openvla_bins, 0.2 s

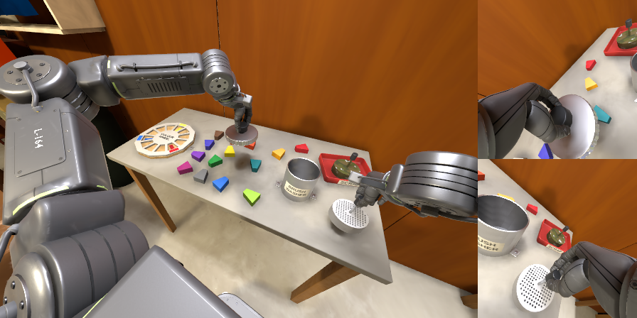R 305 101 398, 0 74 68, 53 -57 63, 11, tips 13 25 104, 18 50 106, 4 48 106, -11 43 103, -23 44 92. L 12 -108 521, 0 73 68, -52 58 -63, 33, tips 12 -17 104, 18 -62 105, 4 -63 106, -10 -55 102, -23 -57 92. Base. Camera 466, 0 -74 -68

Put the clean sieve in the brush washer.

128 128 128 128 128 128 0 128 128 128 128 128 128 128 128 128 128 128 128 128 128 128 128 128 128 128 128 128 57 128 128 128 128 128 128 128 128 128 128 128 128 128 128 128 128 128 128
